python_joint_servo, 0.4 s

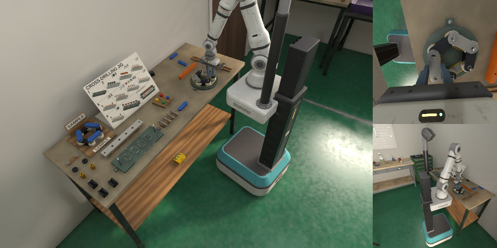R joints -20 16 142 0 22 -77, 362 107 91, 0 0 -100, 99 12 0, 29. Torso joints 540. Base. Camera -546 1135 1136, 51 -43 -75, -71 -70 -8
arm.servo_j([-0.341, 0.283, 2.481, -0.002, 0.377, -1.351])
arm.gripper.move(0.029)
torso.move(0.540)
base.move(0.000, 0.000, 0.000)

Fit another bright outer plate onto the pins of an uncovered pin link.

arm.servo_j([-0.342, 0.295, 2.482, 0.006, 0.363, -1.358])
arm.gripper.move(0.020)
